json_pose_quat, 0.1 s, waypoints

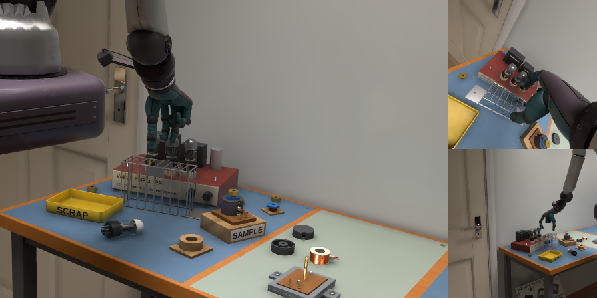R 500 165 147, 1 1 -100, 92 39 1, 68, tips 15 5 124, 23 88 125, 6 88 125, -10 40 66, -21 39 60. Camera -397 -735 473, 75 61 -26, 64 -76 7
{"arm": {"position": [0.500, 0.165, 0.147], "rotation": [0.000, -0.553, -0.833, -0.006], "gripper": 0.068, "thumb": [0.015, 0.005, 0.124], "index": [0.023, 0.088, 0.125], "middle": [0.006, 0.088, 0.125], "ring": [-0.010, 0.040, 0.066], "little": [-0.021, 0.039, 0.060]}}

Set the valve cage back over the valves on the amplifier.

{"arm": {"position": [0.498, 0.165, 0.128], "rotation": [0.002, -0.555, -0.832, -0.003], "ring": [-0.010, 0.040, 0.065]}}
